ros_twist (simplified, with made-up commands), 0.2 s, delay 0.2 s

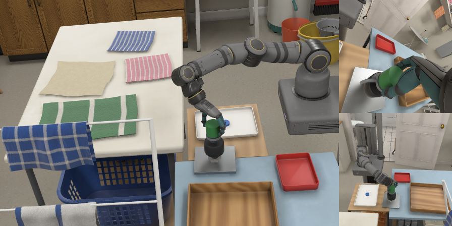R 461 311 158, 0 0 -100, -79 61 0, 60, tips 13 3 105, 17 75 105, 4 75 106. Base. Camera 467 1647 1221, 8 -80 -59, -99 -3 -10

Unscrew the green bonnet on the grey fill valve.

twist: {linear: {x: 0.003, y: -0.002, z: 0.002}, angular: {x: 0.00, y: 0.00, z: -1.57}}
gripper: {position: 0.059}
thumb: {thumb_x: 0.000, thumb_y: 0.000, thumb_z: 0.000}
index: {index_x: 0.000, index_y: 0.000, index_z: 0.000}
middle: {middle_x: 0.000, middle_y: 0.000, middle_z: 0.000}
cmd_vel: {linear: {x: 0.000, y: 0.000}, angular: {z: 0.00}}
